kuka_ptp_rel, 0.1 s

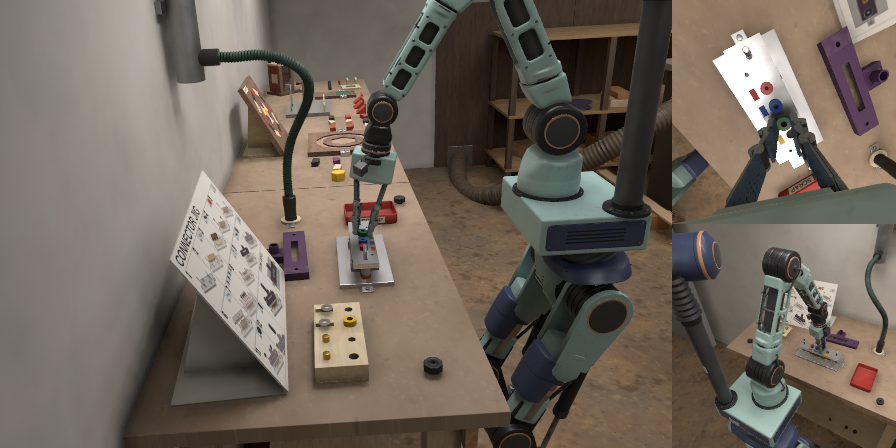R joints 3 19 -2 129 -1 22 -83, 439 -40 947, 17 -3 -98, 97 -20 17, 20. Torso joints 397. Base. Camera 515 1208 1503, -1 -92 -40, -100 3 -5

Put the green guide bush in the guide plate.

PTP_REL {A1 0.38, A2 0.90, A3 0.27, A4 -1.88, A5 0.36, A6 2.86, A7 -0.21}
GRIP(10.6)
